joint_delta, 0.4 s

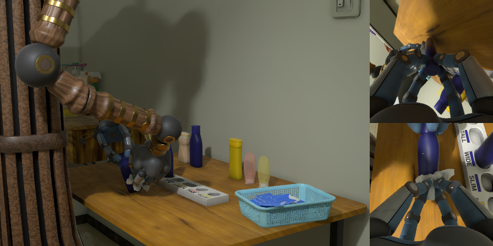R joints -16 -33 8 101 54 -72 31, 228 -52 53, -5 72 -69, 74 -43 -52, 0, tips 0 -10 181, 13 3 182, 1 10 180, -12 -3 181. L joints -61 -48 16 107 78 -36 -75, 212 71 99, 5 -78 -62, -29 58 -76, 24, tips 0 21 178, 19 -4 179, -4 -23 178, -24 2 179. Torso joints 572. Camera -340 -1623 495, 42 90 -15, 91 -42 -1

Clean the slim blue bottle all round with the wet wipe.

R501482431575375524615499t500528482i462497472m499466475r535503474 L475495502500503517387485t500476485i464505475m506535477r538496475
